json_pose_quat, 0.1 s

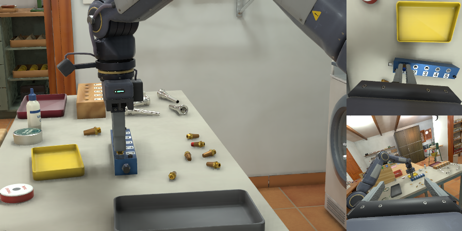R 338 -66 341, 31 95 -7, 92 -32 -22, 110. L 553 475 51, 0 -1 -100, 100 -5 0, 9. Camera -445 599 353, 95 -21 -25, -22 -97 -2
{"right": {"position": [0.338, -0.066, 0.341], "rotation": [0.459, -0.636, -0.362, -0.504], "gripper": 0.110}, "left": {"position": [0.553, 0.475, 0.051], "rotation": [0.003, 0.725, 0.689, -0.001], "gripper": 0.009}}

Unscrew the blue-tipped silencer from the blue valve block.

{"right": {"rotation": [0.459, -0.635, -0.362, -0.505]}, "left": {"position": [0.553, 0.474, 0.051], "rotation": [-0.001, 0.533, 0.846, -0.001], "gripper": 0.000}}
